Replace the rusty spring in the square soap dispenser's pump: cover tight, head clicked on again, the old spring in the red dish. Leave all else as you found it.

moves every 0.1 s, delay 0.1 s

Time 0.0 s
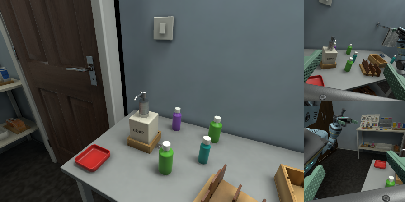C524 R558511286401510510508481598110e613576250 L419518294586507551551491415110e359583236 E512525

hold
E492510
E472535
E448564
E432584
E433583
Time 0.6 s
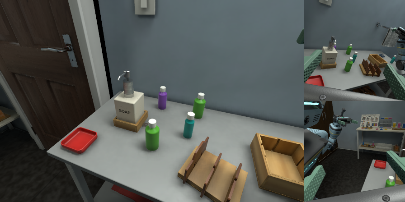C536 R547506297401510493491481598110e608572271 L408513281576507565565491425110e359578214 E502538

E451561
hold
hold
hold
hold
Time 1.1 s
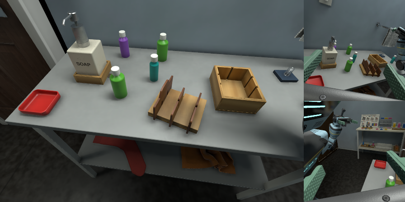C549 R535502308403510476474481595110e599568293 L401509268564507577577491437110e364574193 E492550

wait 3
R500497500 L500497500
R500492499e506489497 L500492499e500494503
R500485499e510481494 L500485499e501488504
R501479499501500500500e509475494 L500479499e500482503
R500475499e506472496 L500475499e498477503
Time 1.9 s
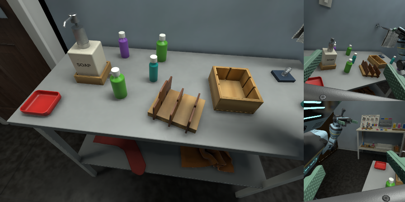C549 R535501308403510476474481595110e602565292 L401508269564507577577491437110e364573196 E492550

R500473500e505472497 L500474500501500500500e498476502
R500477500e503475497 L500477500e499478501
R500478500e503477497 L500478500e499479501
R500480500e503479497 L500480500e500480501
R500481500e502479497 L500481500e500481501
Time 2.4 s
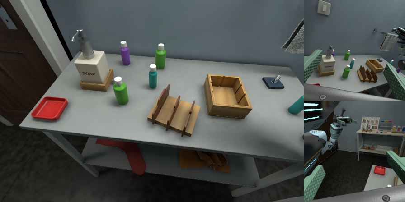C549 R534499311403510476474481595110e603563294 L400506272564506577577492437110e362573200 E492550

R500481500e502479497 L500481500e500481501
R500481500e502479496 L500481500e500481502
R500479500e502478496 L500479500e500480502
R500479500e502477496 L500479500e500479501
R500480501e503477496 L500480501e500479501
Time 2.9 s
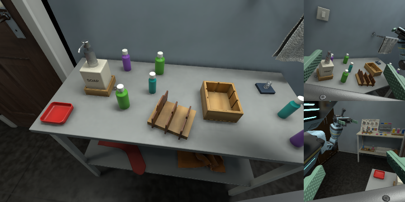C549 R534500315403510476474481595110e604562296 L400507275564506577577492437110e362574204 E492550

R500484501e503480495 L499484501499500500500e502483501
R500490502e503485493 L499490501e504489501
R500498502499500500500e503493495
L500501501
hold
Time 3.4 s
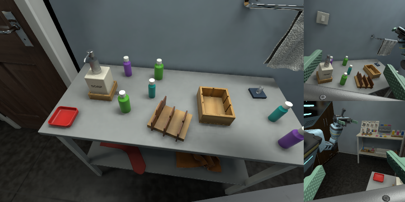C549 R534504318403510476474482595110e605564296 L399510279564507577577491437110e363578207 E492550

hold
hold
hold
B505505499
L500499500 B515512498
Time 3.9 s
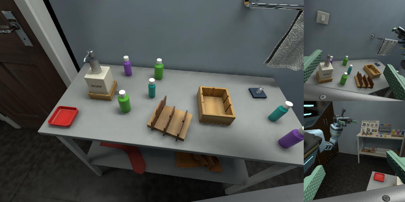C549 R534503318403510476474482595110e604564296 L399510279564507577577491437110e362577207 E492550

B525520498
B532526497
B535529496
B534529496
B531526497
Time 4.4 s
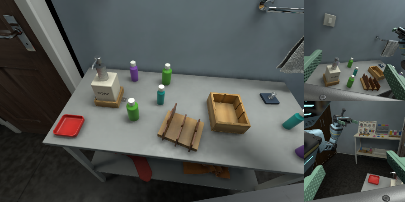C549 R534503318403510476474482595110e603564297 L399510279564507577577491437110e361577208 E492550

B524520497
B515512498
hold
hold
hold
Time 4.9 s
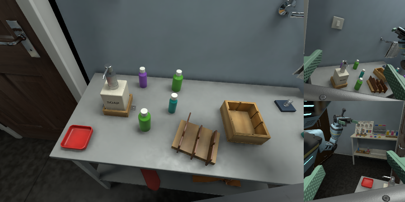C549 R534503318404510476474482595110e605564295 L399510279564507577577491437110e363577206 E492550

hold
hold
hold
hold
R494505502498504498460 L508510509499502502460
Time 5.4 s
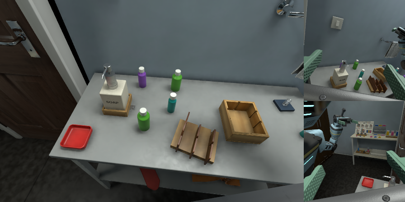C549 R534503318403510476474482595110e605564296 L399510279564507577577491437110e363577207 E492550

R486510506496508495460 L515521519497503504460
R480515509495512493460 L521529527496504506460
R476517510494514492460 L524534531496505507460
R475518511493514492466 L526536533496506508460
R476518511493515492500 L526536533495506508460
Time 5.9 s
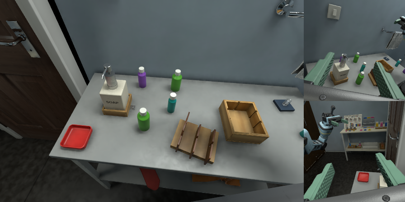C549 R524510322402519493491492599060e608563294 L409523291568517571573494432055e362575207 E492550

R476518511493515492500 L526536533495505507460
R477518510493514492500 L525535532496505507466
R481516508494512493500 L521530527497505507500e488464507
R485512506496510494500 L516525523497503505500e491469509
R486511506496510495500 L514523520497502505500e498489519
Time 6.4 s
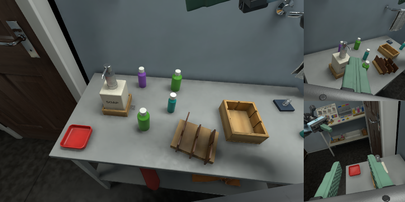C549 R512519327407533513516505599048e608558296 L423541307572532562566498425000e356559211 E492550

R484513507495511494500 L515525523497503505500e506514534
R481516508494512493500 L519529528496504506500e511525544
R479517509494513492500 L523533531495505507500
R478517509494514492500 L525534531495505507500
R478518509493515492500 L525536532496505507500
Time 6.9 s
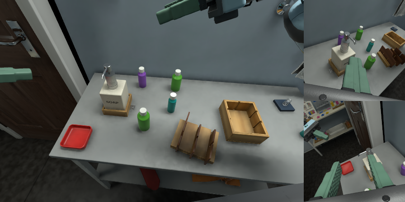C549 R502527331416547529538511592048e601553301 L434557321572544553560499420000e363569234 E492550

R478518509493515492500 L525536532496506507500
R478518509493515491500 L524536532495506508500
R478519509493515491500 L524535532495505508500
R478519508493514492500 L521531528496504506500
R478518508493514492500 L516523521497503505500
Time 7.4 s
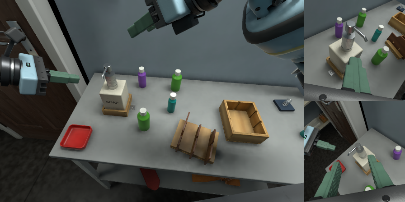C549 R490538337435564542564515576048e586547308 L448576339570558541550500414000e377576255 E492550

R478518507493515492500 L509514512
R479518507494515491500 L503505505500500501500
R479518507494514491500
R479517507493514492500 L499500500500500500500
R479518506493515492500
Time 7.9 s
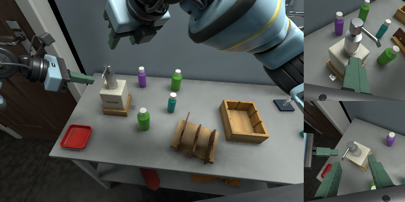C549 R477549342461579547585511551048e566541311 L451581343569561538548500412000e380577259 E492550

R479518506493515491500
R478517506493514492500
R479517506494514492500 L500499499
R482515505495512493500
R487511504496509495500
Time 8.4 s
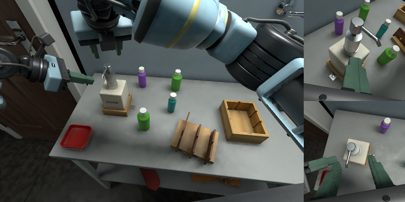C549 R466558345485589544596503528048e543537309 L451581343569561538548500412000e380577259 E492550

R492506502497506497500
R497502501
hold
hold
R499510506500500500490 L505511504
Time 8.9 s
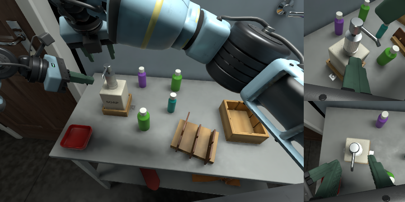C549 R463560346491591541598500520048e539536308 L451581343569561538548500412000e380577259 E492550

R498520512 L509522507
R498524514 L512527508
R498523513 L511524508
R499519511 L508518505
R499515508 L504512502
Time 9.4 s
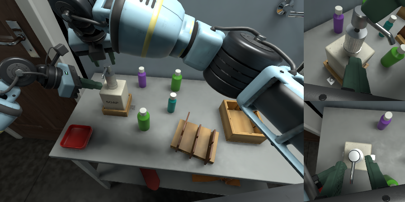C549 R462571352491591541598500520038e538541308 L457593347569561538548500412000e384582260 E492550

R499512506 L501508501
R499511505 L500507500
R499507503
hold
L499505500499501501500
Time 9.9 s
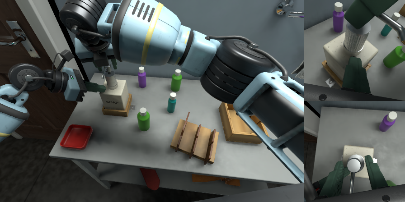C549 R462576354491591541598500520038e537543308 L457595347569561539548500413000e385583260 E492550

R500500500501500500463
hold
hold
hold
hold
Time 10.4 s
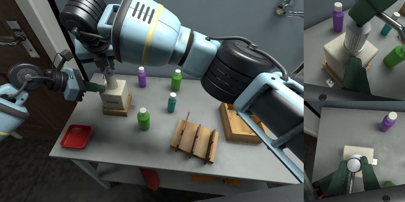C549 R462576354491590542598500520023e538543308 L457595347570561538548501412000e385583260 E492550

hold
R500496501
R500492501
R500489501500500500500
R500485501
R499483499
R499489500
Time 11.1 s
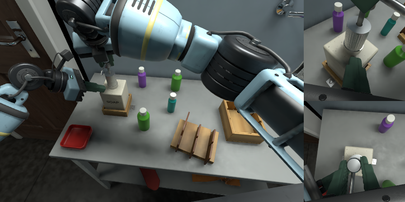C549 R462571354491590542598500520023e537541308 L457595347570561538548501412000e385583260 E492550

R500486501
R500486500
R500491500
hold
hold
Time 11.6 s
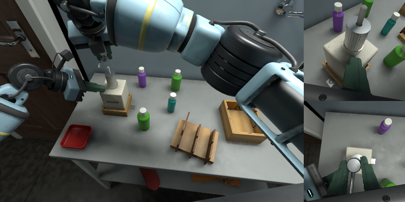C549 R462565354491591542598500520023e536537307 L457595347570561538548501412000e385583260 E492550

hold
R499500500
R500499498
R502495489
R504490477 L500504499
R505488464 L498500498496498504500
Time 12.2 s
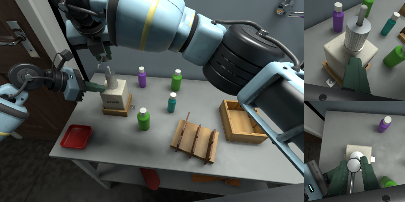C549 R463562347491590542598500520023e538537308 L457595347569561538548500412000e385583260 E492550

R507490455e514490503 L496494498493496508500
R508497452500499500500e516479503 L495487498491495511500
R508505453e516478502 L495483498490494512540
R507523460e510495502 L497484499489494513540
R505536470499499499500 L499483501489494513540
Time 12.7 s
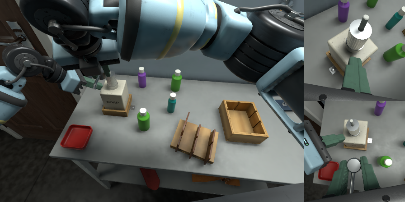C549 R466565325491590542598500521023e546531310 L454589346552579532556497417012e386573268 E492550

R503546481 L502485503489493513540
R502549488499499500500 L505486505489493513534
R501550490 L508487506489494513500
R501550491 L510487507489494513500
R501550490500499500500 L511487507489493513500
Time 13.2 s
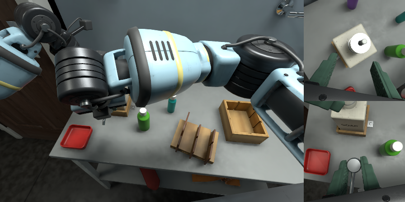C549 R467591317491591541597500522023e547545310 L457581349527594519567496426060e398559282 E492550

R502550490 L511487507489493513500
R502550491500499501500 L511487507489494513500e536468520
R501549492 L510487506490495512500e535466517
R501544494 L508489505492495510500e529471511
R500537497 L505493504495496507500e522480507
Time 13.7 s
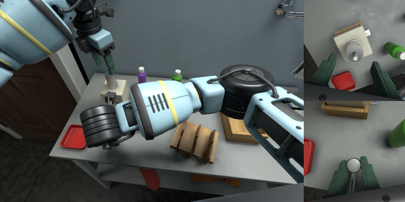C549 R468617313490591541597500524023e547560308 L463574352503600502576499434060e416542292 E492550

R500525499 Le511490503
R500515500 L501499500499500501500
R500511500
R500509500
R500505500
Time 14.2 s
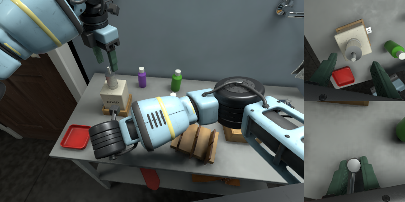C549 R468627313490591541597500524023e547565306 L463573353500600500576500436060e419540293 E492550

hold
hold
R500501500500499500517 L499514502500500500488e495501498
R500498499 L499528502e493507498
R501486498500500500500 L499531501
R502472496e501483505 L500527501
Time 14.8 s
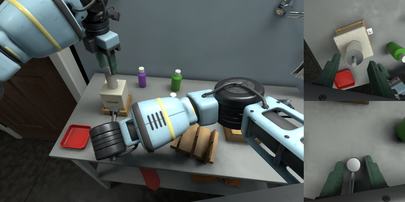C549 R468625312489591541597500524040e548564307 L463581353500600500577500436048e418542292 E492550

R506461499500498500500 L500522500
R509455505501496500500 L500517500501500500460
R513454512501494500500 L500509500500500500460
R516456517502493500503 L500503501500500500465
R519459522502493501500
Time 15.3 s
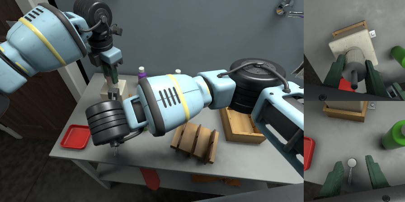C549 R473603315486590542595500531040e556550311 L463589353500600500576500436034e417546292 E492550

R522463526502493501500
R525467530502493501500
R526470531502492501500
R527472532501492500500e536482496
R526474530501493500500
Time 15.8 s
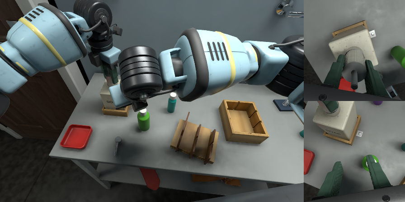C549 R486584329478588543590500544043e576540311 L463589353500600500576500435034e417546292 E492550

R520479524501495501500
R513486516501497501500
R507493509501499500500
hold
hold
